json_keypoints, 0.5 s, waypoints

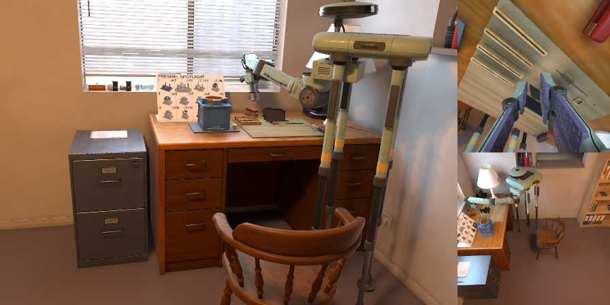R 694 -385 147, -29 17 -94, -16 -98 -12, 18. Base. Camera -252 1899 576, 41 -86 -31, -89 -45 5
{"arm": {"points": [728.7, -405.2, 259.7, 696.7, -366.5, 149.1, 690.4, -403.9, 144.4]}, "base": [0.0, 0.0, 0.000]}

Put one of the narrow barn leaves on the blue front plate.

{"arm": {"points": [704.7, -462.0, 224.9, 651.0, -428.6, 121.2, 669.0, -459.9, 108.8]}}
